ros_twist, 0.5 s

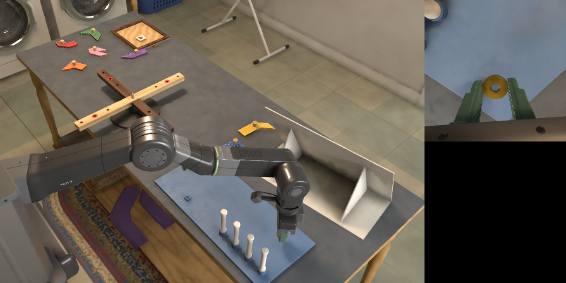R -376 -639 60, 0 -1 -100, 71 -71 1, 30. Camera -813 -10 1128, 56 -46 -69, -64 -77 0

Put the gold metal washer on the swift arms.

twist: {linear: {x: 0.204, y: 0.008, z: 0.081}, angular: {x: 0.00, y: 0.00, z: 0.00}}
gripper: {position: 0.021}
